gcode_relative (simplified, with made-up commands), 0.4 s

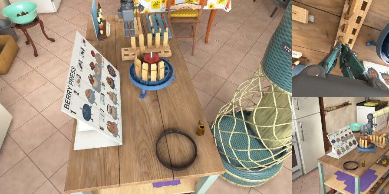R 697 -508 131, 0 0 -100, 22 98 0, 8. Base. Camera 908 414 726, -19 -61 -77, -95 32 -1

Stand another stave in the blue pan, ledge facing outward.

G91 G1 X-17.2 Y53.3 Z70.4 A0.3 B-0.3 C-22.0 S0.0
